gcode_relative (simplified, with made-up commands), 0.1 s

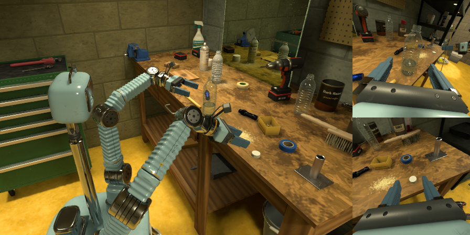R 573 -102 988, 87 6 -48, 7 -100 0, 56. L 459 282 1020, 82 -55 -17, -56 -83 0, 94. Camera 269 -759 1469, 9 86 -50, 99 -11 -1

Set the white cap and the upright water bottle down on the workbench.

T1 G91 G1 X-0.7 Y0.1 Z0.1
T2 G91 G1 X-0.4 Y0.0 Z0.0
